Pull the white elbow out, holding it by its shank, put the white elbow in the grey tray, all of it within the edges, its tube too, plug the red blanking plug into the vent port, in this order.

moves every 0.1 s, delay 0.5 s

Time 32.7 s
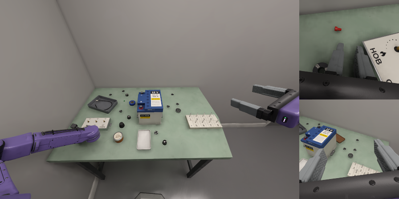C541 R584555319467531589587474541094e630595216 L377663346426557535543500590024e377577278

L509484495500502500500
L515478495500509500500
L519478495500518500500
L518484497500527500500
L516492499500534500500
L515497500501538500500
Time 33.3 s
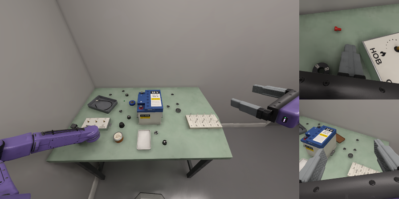C541 R584555319467531589587474541094e631595215 L378663345426558535543501590000e377577277

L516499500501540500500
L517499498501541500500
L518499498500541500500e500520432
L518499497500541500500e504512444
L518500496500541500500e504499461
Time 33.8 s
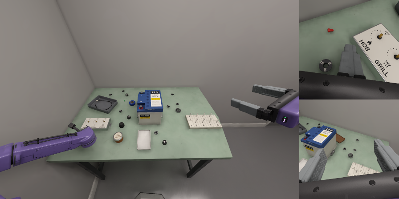C541 R584555319467531589587474541094e630595215 L385655344439558554567501575000e370577263

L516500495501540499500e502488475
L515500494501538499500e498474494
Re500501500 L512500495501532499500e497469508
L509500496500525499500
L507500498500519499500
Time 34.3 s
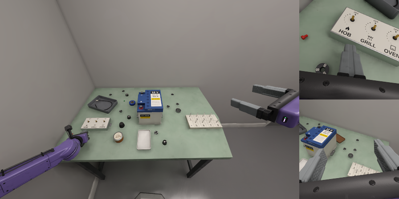C541 R584555319467531589587474541094e631595216 L393655343481558579597501523000e367586234

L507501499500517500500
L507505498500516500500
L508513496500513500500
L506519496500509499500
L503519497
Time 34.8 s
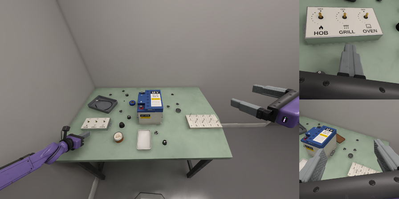C541 R584555319467531589587474541094e631595216 L398655341521558579597501474000e367576230

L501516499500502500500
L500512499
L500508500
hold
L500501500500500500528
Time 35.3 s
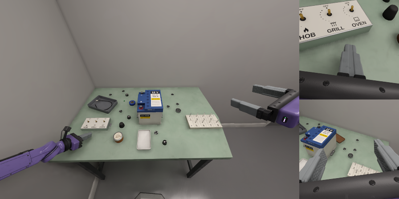C541 R584555319467531589587474541094e631595215 L402658339540558571587500451000e367571239

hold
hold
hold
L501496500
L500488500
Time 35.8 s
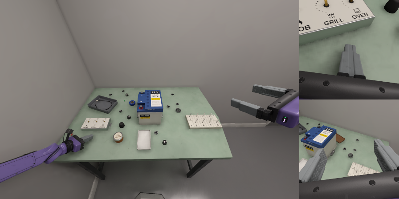C541 R584555319467531589587474541094e631595216 L402663339541558571586500449000e366574241

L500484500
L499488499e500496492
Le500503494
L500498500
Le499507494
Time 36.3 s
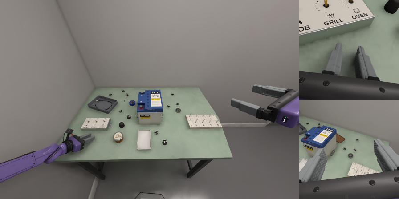C541 R584555319467531589587474541094e631595215 L402662339541557571586500449028e366574241

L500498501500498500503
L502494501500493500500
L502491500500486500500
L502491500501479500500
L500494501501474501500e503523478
